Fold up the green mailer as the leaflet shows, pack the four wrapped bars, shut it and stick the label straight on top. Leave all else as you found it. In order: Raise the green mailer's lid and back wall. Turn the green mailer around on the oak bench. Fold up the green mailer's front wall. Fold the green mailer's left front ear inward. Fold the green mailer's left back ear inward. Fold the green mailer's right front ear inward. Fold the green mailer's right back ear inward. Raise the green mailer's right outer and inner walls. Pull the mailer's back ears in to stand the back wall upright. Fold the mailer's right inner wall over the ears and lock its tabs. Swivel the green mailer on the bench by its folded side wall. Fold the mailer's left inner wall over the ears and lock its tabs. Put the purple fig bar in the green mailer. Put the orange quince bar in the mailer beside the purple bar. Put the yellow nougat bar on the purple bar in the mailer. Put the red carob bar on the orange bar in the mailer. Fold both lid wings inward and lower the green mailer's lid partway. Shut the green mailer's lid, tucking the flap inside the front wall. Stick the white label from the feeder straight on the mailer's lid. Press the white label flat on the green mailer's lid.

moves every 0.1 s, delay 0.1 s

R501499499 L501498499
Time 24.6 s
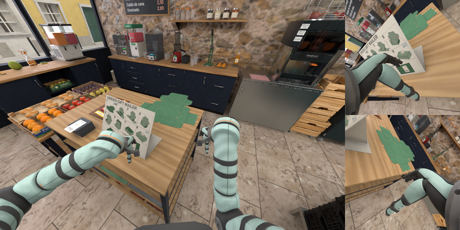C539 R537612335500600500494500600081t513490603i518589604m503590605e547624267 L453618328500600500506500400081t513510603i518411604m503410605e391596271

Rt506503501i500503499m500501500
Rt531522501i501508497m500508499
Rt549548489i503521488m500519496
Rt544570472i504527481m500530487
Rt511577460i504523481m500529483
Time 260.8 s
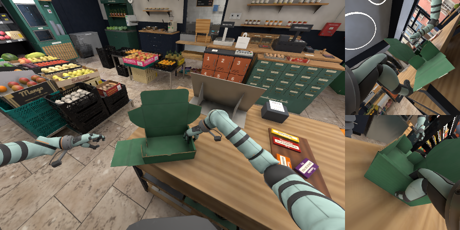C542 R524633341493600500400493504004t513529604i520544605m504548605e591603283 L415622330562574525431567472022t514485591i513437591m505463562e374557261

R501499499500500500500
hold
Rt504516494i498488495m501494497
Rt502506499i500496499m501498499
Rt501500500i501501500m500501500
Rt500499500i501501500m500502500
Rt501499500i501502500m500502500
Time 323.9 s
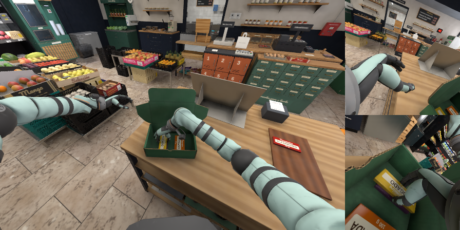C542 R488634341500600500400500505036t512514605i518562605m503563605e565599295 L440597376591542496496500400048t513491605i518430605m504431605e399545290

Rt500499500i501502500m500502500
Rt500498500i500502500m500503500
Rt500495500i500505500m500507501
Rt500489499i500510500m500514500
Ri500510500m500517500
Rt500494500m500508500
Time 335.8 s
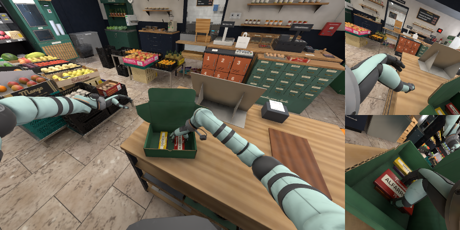C542 R510633340500600500400500504049t513508605i517570605m504571605e582601289 L440597376591542496496500400048t513491605i518430605m504431605e399545290

hold
Rt501520497i500487499m500493499
Rt500507500i500496500m500498500
Rt500499500i500501500m500501500
Rt500499500i500501500m500501500
R501500499t500499500i500502500m500502500
Rt500498500i500502500m500502500
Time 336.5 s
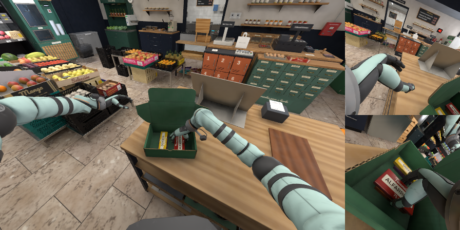C542 R510633340500600500400500504053t513506605i517572605m503572605e582601289 L440597376591542496496500400048t513491605i518430605m504431605e399545290

Rt500494500i500506500m500506500
Ri500506500
Rt500496500i500503500m500503500
Rt500499500
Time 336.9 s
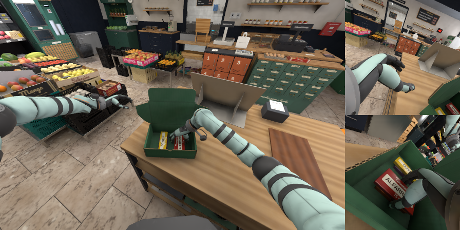C542 R510633340500600500400500504064t513501605i517578605m503578605e582601289 L440597376591542496496500400048t513491605i518430605m504431605e399545290

R500496499
R500484499t500501500
R501469499
R501456499e503481512
R505450499499501501500e506478513
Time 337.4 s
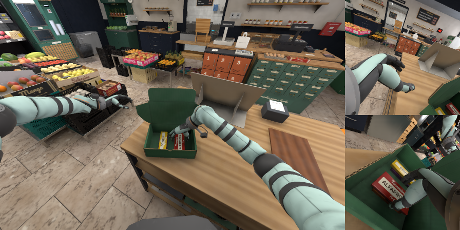C542 R510627340500600500400500504064t513501605i517577605m503577605e584598291 L440597376591542496496500400048t513491605i518430605m504431605e399545290

R520460497496506504500e519483502
R537474496492512508500e532493488
R550484496490516511500e539500477
R558491495488518513500e541504469
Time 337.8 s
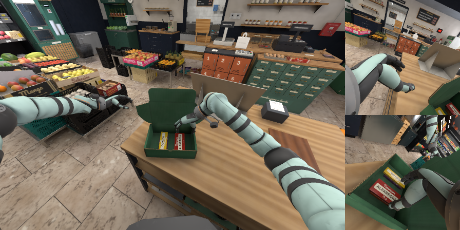C542 R518610339493600495401494514063t513501605i517577605m503577605e593591291 L440597376591542496496500400048t513491605i518430605m504431605e400545290

R560493494488519513500e539503465
R559493494488519513500e535501463
R559494494488519513500e531499463
R555494494488518511500e526497466
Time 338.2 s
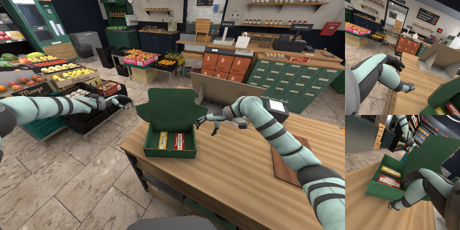C542 R542606337471594483412481543063t513501605i517577605m503577605e610592276 L440597376591542496496500400048t513491605i518430605m504431605e399545290

R534496496492511507500
hold
hold
R499500499
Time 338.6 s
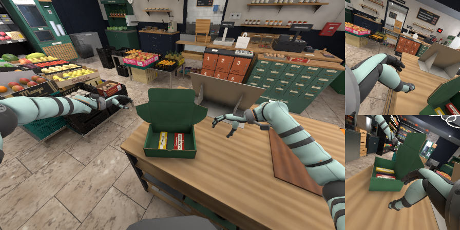C542 R557605336457588479423477559063t513501605i517577605m503577605e616591267 L440597376591542496496500400048t513491605i518430605m504431605e399545291

hold
Rt500499500i500502500m500501500
Rt500495500i500506500m500504500
R500498499500501500500t500491499i500508500m500508500
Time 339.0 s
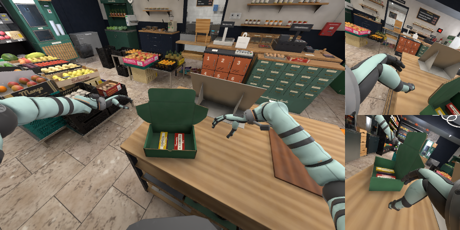C542 R557605336458588479423477559064t513501605i517578605m503577605e617591266 L440597376591542496496500400048t513491605i518430605m504431605e399545290

Rt500490499i500509499m500510500
Rt500492499m500509500
hold
hold
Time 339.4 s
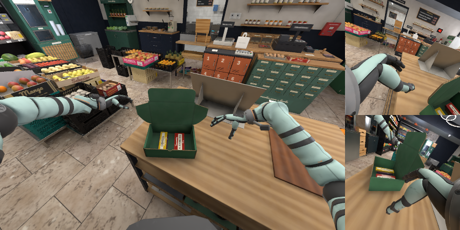C542 R557605336457588479423477560081t513491604i517588605m503587606e617591266 L440597376591542496496500400048t513491605i518430605m504431605e399545290

hold
R504496507496507505500t500507502i500497501m500497500
R507493516491515510500t500513501i500492501m500492500
R508493520489518512500t500516501i500488501m500488500
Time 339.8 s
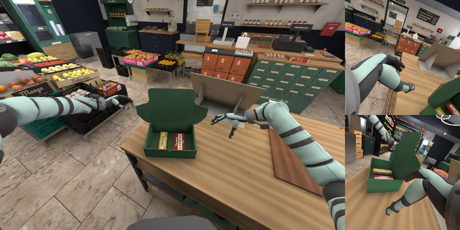C542 R558604338451584478429476567081t513492604i517587605m503588606e617592266 L440597376591542496496500400048t513491605i518430605m504431605e399545290

R508493520489519512500i500489500m500489500
R506493519490519512500t500508500i500490500m500489500
R504493520490519512500i500497500m500495500
R501494524490518512500t500503500i500496500m500495500
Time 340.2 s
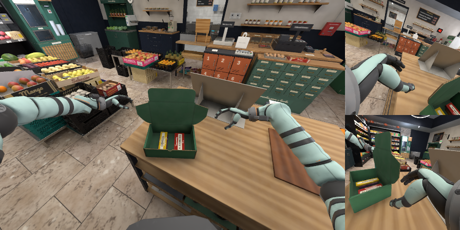C542 R561601348431570482456479587054t513507605i517573606m503575606e616592266 L440597376591542496496500400048t513491605i518430605m504431605e399545290

R498494527490518512500t500504500i500499500m500499500
R496494529489519512500t501514498i500492499m500496499
R494495530489519511500t500500499i501498500m500498500 L502499499
R491496528490518511500t500497500m500498500 L511498498500502500500
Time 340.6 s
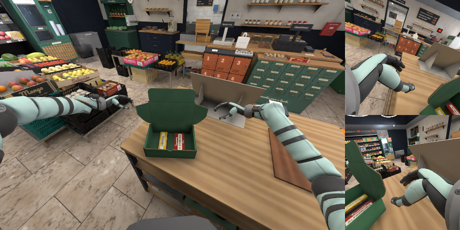C542 R559599361416553492484490598042t513515604i517568605m503571605e613593270 L440597376591542496496500400048t513491605i518430605m504431605e399545290

R487496524491516510500 L520498496500505500500
R481496516495507506500i500501500 L524498496500506500500
R475497507499498502500 L525498497500505500500
R471498503500494500500t500499500 L525499497500505500500
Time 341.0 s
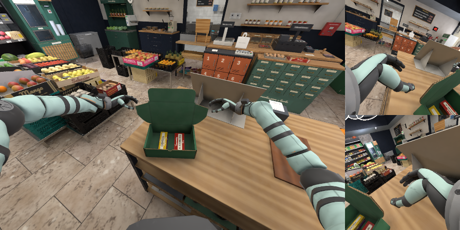C542 R554597370410543501501500600047t513510605i518569606m503570605e609593275 L448597375590542491490500401048t513491605i518430605m504431605e402545292

R471498500500493500500 L523499496500505500500
R480498494500492500500 L515498492500506500500e510500506
R491497488501493500500 L507498487500507500500e505498502
R495497482503494500500 L503497481502506500500e496495497
